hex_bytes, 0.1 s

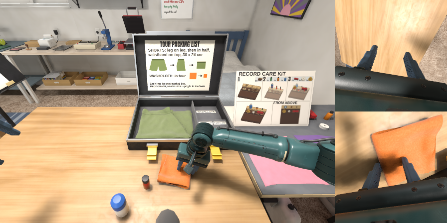R 74 539 319, -18 98 4, -96 -18 20, 47. L -381 272 218, 0 94 34, 0 34 -94, 60. Base. Head 0 38. Camera 1350, 0 62 79, 100 0 0

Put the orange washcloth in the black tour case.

80080480A80080080091E800800800800800800744800800800800800
